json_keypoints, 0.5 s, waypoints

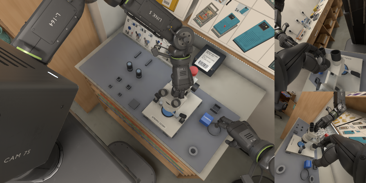R 407 -233 269, 9 24 -97, 36 90 26, 45, tips 12 11 104, 20 68 105, 5 68 105, -8 34 55, -18 33 50. L 434 -22 254, 2 2 -100, 60 80 3, 26, tips 13 -19 104, 20 -57 105, 5 -58 106, -8 -36 47, -18 -35 43. Base. Camera 144 -141 883, 28 32 -91, 68 -73 -5
{"right": {"points": [395.5, -262.0, 384.8, 395.1, -262.0, 260.5, 418.3, -204.1, 277.2], "thumb": [12.4, 10.8, 104.3], "index": [20.0, 68.0, 105.2], "middle": [5.3, 68.1, 105.0], "ring": [-8.1, 34.1, 55.2], "little": [-17.9, 32.8, 50.2]}, "left": {"points": [432.0, -23.9, 374.3, 448.2, -3.2, 255.0, 420.5, -39.9, 253.7], "thumb": [13.4, -19.2, 104.4], "index": [20.3, -57.3, 104.9], "middle": [4.8, -58.3, 105.7], "ring": [-8.3, -35.7, 47.1], "little": [-18.3, -35.0, 42.5]}, "base": [0.0, 0.0, 0.000]}

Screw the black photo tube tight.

{"right": {"points": [395.6, -261.7, 384.8, 395.3, -261.8, 260.5, 418.5, -203.9, 277.2], "thumb": [12.1, 10.2, 104.2], "middle": [5.3, 68.0, 105.0], "ring": [-8.1, 34.2, 54.4], "little": [-17.3, 32.9, 49.4]}, "left": {"points": [432.3, -22.5, 373.9, 429.0, 5.9, 253.9, 438.7, -50.0, 253.8], "thumb": [13.2, -12.4, 104.6], "index": [20.5, -64.6, 105.3], "middle": [4.8, -64.5, 105.8], "ring": [-8.2, -34.8, 49.1], "little": [-18.3, -34.0, 44.5]}, "base": [0.0, 0.1, 0.000]}
